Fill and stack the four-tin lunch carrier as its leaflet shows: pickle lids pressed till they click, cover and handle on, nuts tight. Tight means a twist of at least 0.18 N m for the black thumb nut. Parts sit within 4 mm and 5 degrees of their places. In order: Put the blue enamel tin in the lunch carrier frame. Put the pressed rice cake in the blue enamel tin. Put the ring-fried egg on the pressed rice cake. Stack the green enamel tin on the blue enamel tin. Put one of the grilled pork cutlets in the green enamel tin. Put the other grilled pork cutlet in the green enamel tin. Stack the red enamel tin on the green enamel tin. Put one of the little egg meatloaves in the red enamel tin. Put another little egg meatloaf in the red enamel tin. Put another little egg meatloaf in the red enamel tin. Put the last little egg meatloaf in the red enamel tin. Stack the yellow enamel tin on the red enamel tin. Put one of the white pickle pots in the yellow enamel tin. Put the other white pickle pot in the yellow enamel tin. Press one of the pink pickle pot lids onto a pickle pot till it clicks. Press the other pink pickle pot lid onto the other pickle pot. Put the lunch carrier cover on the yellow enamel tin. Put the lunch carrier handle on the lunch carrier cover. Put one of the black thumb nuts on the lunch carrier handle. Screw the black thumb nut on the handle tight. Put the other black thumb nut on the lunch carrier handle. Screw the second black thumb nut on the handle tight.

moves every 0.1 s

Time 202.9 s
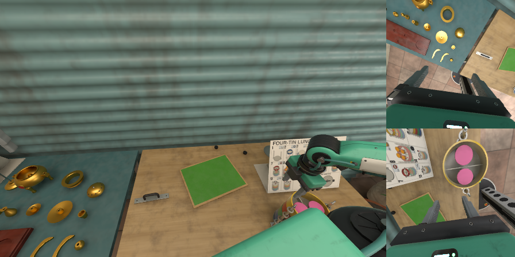C540 R591634319501600500512500401057e655546260 L363576311500600499594500533110e357503220 E480540

R460496542
R460496542
R459496542
R459496542
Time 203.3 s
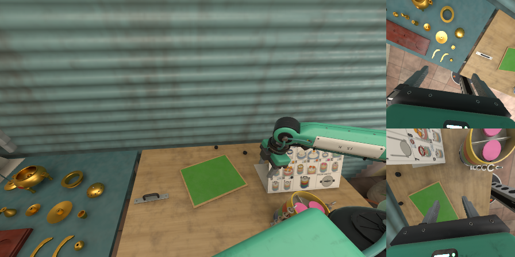C540 R573633339500600499512499401057e650561288 L363576311500600499594500533110e357503219 E480540

R461497541
R463497539e471522549
R467497534e473514541
R477497523
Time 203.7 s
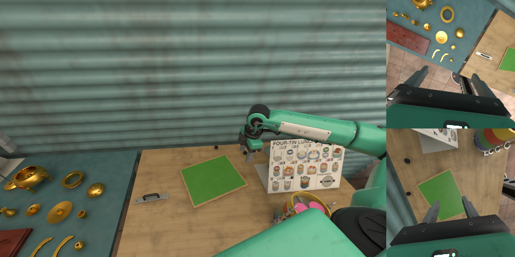C540 R557632356500600499512499401057e638571309 L363576311500600499594500533110e358502219 E480540

R487498512
R495498505
R499499501
hold
